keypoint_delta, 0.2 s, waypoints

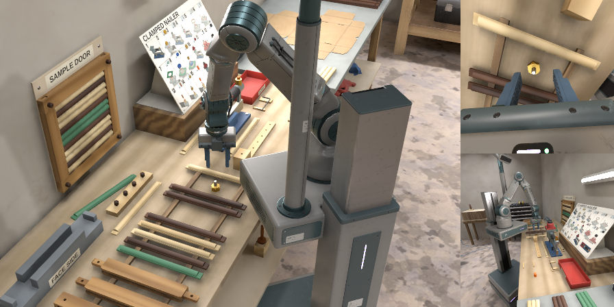R -45 1086 1427, 1 100 0, 100 -1 2, 48. Base. Camera 1179, 0 59 81, 100 1 0

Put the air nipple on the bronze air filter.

R493527481497499503497500496 B500500500
